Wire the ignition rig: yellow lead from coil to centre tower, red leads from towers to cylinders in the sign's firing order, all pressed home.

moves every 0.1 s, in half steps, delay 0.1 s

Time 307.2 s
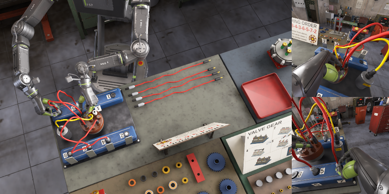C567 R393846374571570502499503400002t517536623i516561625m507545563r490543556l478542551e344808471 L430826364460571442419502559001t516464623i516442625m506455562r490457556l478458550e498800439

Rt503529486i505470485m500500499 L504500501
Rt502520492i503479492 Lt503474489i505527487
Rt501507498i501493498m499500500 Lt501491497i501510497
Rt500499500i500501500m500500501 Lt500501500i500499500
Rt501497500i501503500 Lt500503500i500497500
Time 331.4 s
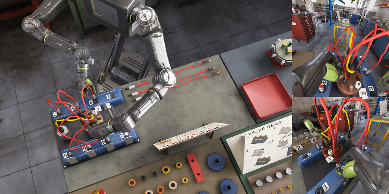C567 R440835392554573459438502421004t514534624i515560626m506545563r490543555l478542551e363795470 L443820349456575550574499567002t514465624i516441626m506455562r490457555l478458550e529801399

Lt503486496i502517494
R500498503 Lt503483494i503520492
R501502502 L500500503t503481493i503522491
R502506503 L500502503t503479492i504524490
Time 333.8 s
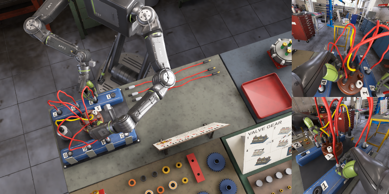C567 R440841391554573459438501421003t516534624i515560626m506545563r490543555l478542551e364798470 L443823348455575550574500567001t514464624i516442626m506455563r490457556l478459551e528802400

R503530510t502524490i505474489 L509530509
R504530512t502527488i506471486 L510534510
R505528504t501530486i506467484 L504532509t505467483
R505526497t502533484i507464481 L497530507
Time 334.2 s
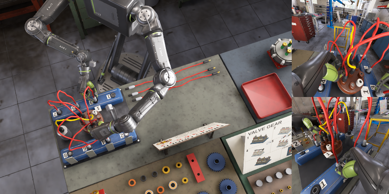C567 R440844392554572457438500421002t517536624i516561626m506545563r490543555l478542551e364802471 L444826349454574549574502567000t515462623i516439626m506455563r490457556l478459551e529804401

R498518497t503536481i508461478 L496530501
R492518499 L498532494
R491518504i508462479 L505530494
R491518509e495500503 L512530496
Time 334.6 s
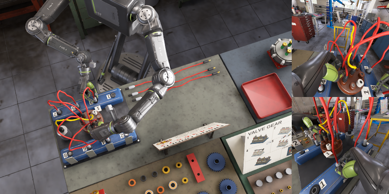C567 R440845392554573458439500421002t518535624i516560626m506545563r490543555l478542551e364802471 L443826349454574549574502567000t516463623i516440626m506455563r490457556l478459551e528804400

R499518508 L511530502501500494500
R502516506 L509526506
R502506503 L502512506
R500494500 L497498502
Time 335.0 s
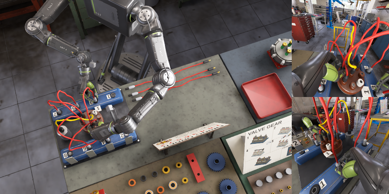C567 R440845392554572458438500421002t518536624i516560626m506545563r490543555l478542551e364802471 L444826349454574549574502567000t516462623i517440626m506455563r490457556l478459551e529804400

R500494500 L497498502
hold
Rt503534484i507465482 Lt506465483
Rt503532485i507466483
Rt501522491i504476490 Lt504473488i505530486
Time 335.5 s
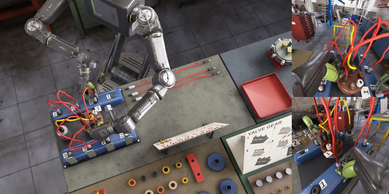C567 R440844392554573459438501421002t516535624i515560626m506545563r490543555l478542551e364801470 L443825349455574550574500567000t515463623i516441626m506455563r490457556l478459551e528804400

Rt500508498i501492498 Lt501490497i501511497
R500496503500500500500t500499500i499501500 Lt500501500i500499500
Rt499497500i497503500 Lt500503500i499497500
Rt500496499i498504499 L500500503t500505499i500495499
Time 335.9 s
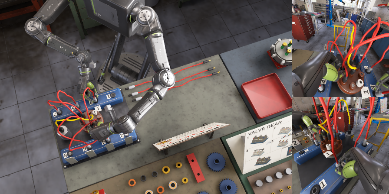C567 R440844392554573459438502421005t516534625i517561627m506545563r490543555l478542551e364801470 L443825349455574550574500567002t514464624i516439626m506455563r490457556l478459551e528804400

Rt500493500i499506499m500498504r500498504l500498503 Lt500505500i499496499m500502503r500502504l500500501
Rt500495500i499504499m500497505l500499503 Li499498499m500501503r500501503l501502505
Rt499497500i500501499m500499505r500498507l501498506 Lm500501507r500502507l501501504
Ri500499500m500500503l501499503 Lt501502501i500501500m500500504r500500504
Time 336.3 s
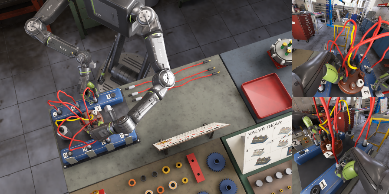C567 R440844392554574459438501421012t516528624i515567626m506544566r490542558l478541553e364801470 L443826348456575550574500567008t514469623i515435625m506456565r490458558l478459553e528804400

R500496503m500500502r500500502l501498504 L501494504r500501503l500500502
R495490506m500500502r500500502l501499503 L504488499m500500502r500500502
R476464522m500500502r500500502 L523472474505500504500t501503501i500501500r500500502l500500502
R459434536m500500502l500500502e455452527 L544454447507500507500t501503501m500500502r500500502
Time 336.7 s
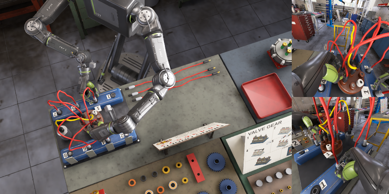C567 R440843392554574459438502421012t515527624i515567626m506543569r490541563l479539558e364800470 L444825348456575550574500567008t515469624i515435625m507456569r490459563l478460557e528803400

R465408527m500500502r500500502e466434517 L541428451505500507500t500501500m500500502r500500502l501500502
R481394511502500503500m500500502e481424504 L528406473501500502500t500499500m500500502
R470394502509496513500m500500502r500499501 L519400499494496492500m500500502r500501501e507446493
R447402501515492524500m500500502 L515410521487490482500m500500502r500501501l500501501e534456500
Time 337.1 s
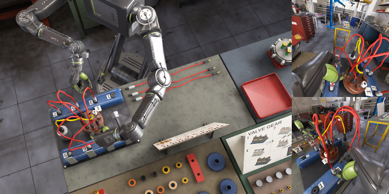C567 R433826396553574459438501421012t515527624i515566626m507543571r490541565l479539559e357788474 L451811339453571552574500567010t515471625i515436625m507457572r490459565l479460559e523795397

R428408499518490529500m500500502 L513426532481486477500e550462509
R422420501519490531500 L508444536479486473500
R420424498519490531500m500501502 L504454534480486472500
R422428497520490532500 L503460532480486472500
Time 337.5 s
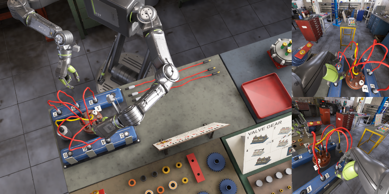C567 R419808396539588472443499418012t515527624i515566626m507543573r490540566l479539559e354768478 L455796343461583539568497573009t515470625i515436625m507457574r490460566l478461560e532786398

R423432498520490532500 L506464533480486472500
R424434500519490533500 L509464533479486471500
R424434500519490533500 L506466533478486472500
R424434500519490533500 L504466534479486473500
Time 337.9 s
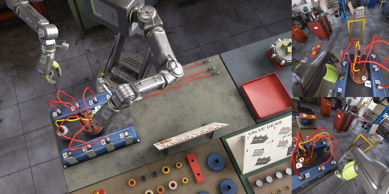C567 R401794395518598488450498413013t515527624i515566626m507544574r490540566l479539559e355756482 L457789349477595522558495581009t515470625i515436625m507457574r490460566l478461560e536780399

R422436501519490533500 L504468534480486472500
R428440499519490531500 L503468532480486472500
R456462500511494519500 L501468533480486472500
L503470532480486472500
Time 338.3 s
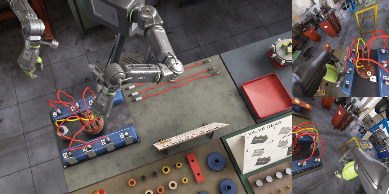C567 R384781395495600502457500410013t515527624i515566626m507544574r490540566l479539559e359748482 L459783355495600505548498588009t515470625i515436625m507457574r490460566l478461560e534774399

R498498504 L502482520488492484500
hold
L500498503
L500498503500500500500
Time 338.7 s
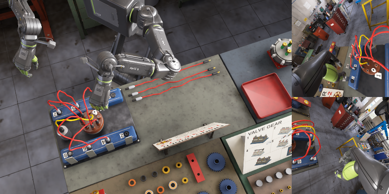C567 R382779395492600504458500409013t515527624i515566626m507544575r490540566l479539559e359747481 L460779358507600496542501591009t515470625i515436625m507457574r490460566l478461560e531770398

hold
hold
B498501506
B494501516
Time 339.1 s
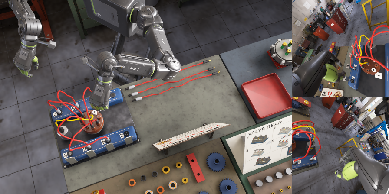C567 R382779394492600504458500409013t515527624i515566626m507544574r490540566l479539559e359747481 L460779358507600496542500591009t515470625i515436625m507457574r490460566l478461560e531770398

L502496503 B489502527
B485503538
B481504548
L505498504500500500500 B478505557
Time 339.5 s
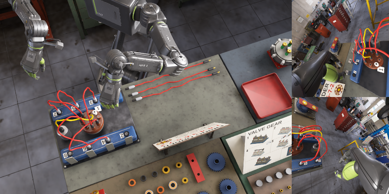C567 R393780392492600503465500407013t515527624i515566626m507544575r490540566l479539559e364747477 L474779361508600497535500594009t515470625i515436625m507457574r490460566l478461560e542770407

B475505564
B473505570
B471505575
L495496504 B470505578
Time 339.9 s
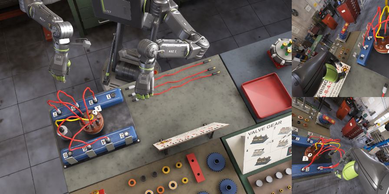C567 R424779388491600502483500402013t515527624i515566626m507544575r490540566l479539559e379747467 L509780373508600499517500599009t515470625i515436625m507457574r490460566l478461560e567770431

B469505579
B469505578
B470505577
B472505574
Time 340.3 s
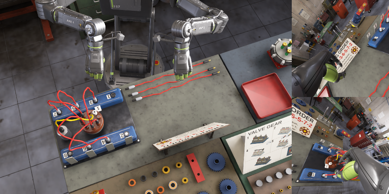C567 R462779393491600499506500400013t515527624i515566626m507544574r490540566l479539559e400747459 L547779398508600500494500600009t515470625i515436625m507457574r490460566l478461560e591770467

B474505569
B476505561
B479504553
B483503544
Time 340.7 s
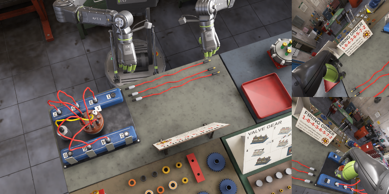C567 R493779404492600498526500404013t515527624i515566626m507544575r490540566l479539559e419747455 L576779426508600502473500596009t515470625i515436625m507457574r490460566l478461560e604770503

B487503534
B491502523
B496501512
hold
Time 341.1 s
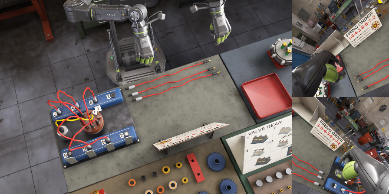C567 R508779412492600497537500407013t515527624i515566626m507544574r490540566l479539559e430747455 L588779444508600503463500593009t515470625i515436625m507457574r490460566l478461560e608770522

hold
hold
hold
hold
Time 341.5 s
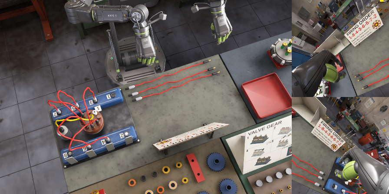C567 R509780411492600497537500407013t515527624i515566626m507544574r490540566l479539559e430747455 L589780443508600503462500593009t515470625i515436625m507457574r490460566l478461560e608770523

hold
hold
hold
hold
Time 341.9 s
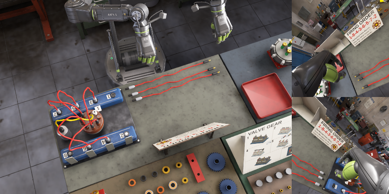C567 R509779412492600497537500407013t515527624i515566626m507544574r490540566l479539559e430747455 L589779444508600503462500593009t515470625i515436625m507457574r490460566l478461560e608770523

R496506501500500502500t500499500i500501500 L498504502500500498500t500501500
R493540496496500511500t500498500i500502500 L504538501504500489500t500503500i500497500
R488580489492500521500 L512576500508500479500
R487602485488500526500 L517596497512500474500
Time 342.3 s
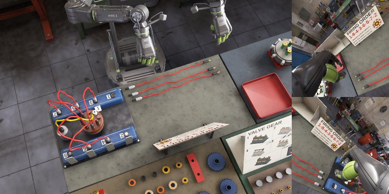C567 R509783412489599495537500407014t515527624i515567626m507544575r490540566l479539559e431748454 L590783444511599504462500593010t515471625i515435625m507457574r490460566l478461560e608771523

R487604485488500526500e521530488 L517598495512500474500
R485604485488502526500e524528491 L515598497510500473500
R484602487490500527500 L515598499510500473500
R484602487490500527500 L515598499510500473500
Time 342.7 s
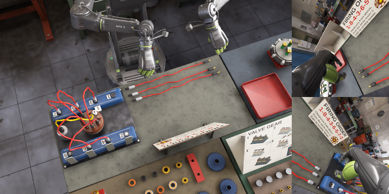C567 R506805408470594488537500407015t515525624i515568626m507544575r490540566l479539559e434755452 L595804443530595512462500593013t515473625i515433625m507457574r490460566l478461560e609779524

R485602485488500526500 L515598497510500473500e491530484
R485604485488500526500 L515598497512500474500e490528482
R487602485488500526500 L517596497512502474500
R487600485489500524500e547552499 L515598499510502473500
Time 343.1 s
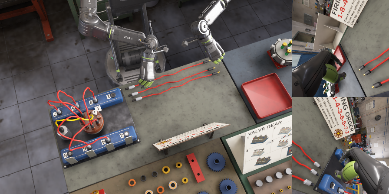C567 R502828405452585481537500407016t515525624i515568626m507544575r490540566l479539559e442765450 L600825442548586520462500592013t515473625i515433625m507457574r490460566l478461560e608785521

R486594487489500522500 L515592499509500475500
R488584489490500520500 L513580498509500477500
R489568492492500517500e530568504 L508564500508500483500e487522485
R493538496496500509500e514548503 L504534501504500491500e488516487
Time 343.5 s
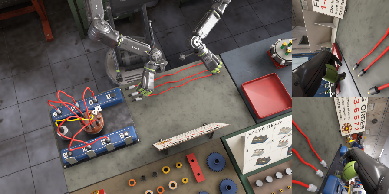C567 R499848402438574475537500407016t515525624i515568626m507544575r490540566l479539559e451777450 L604845442562574526462500593013t515473625i515433625m507457574r490460566l478461560e604794517

Re506518501 L500508502
hold
R498498502500500500500
hold
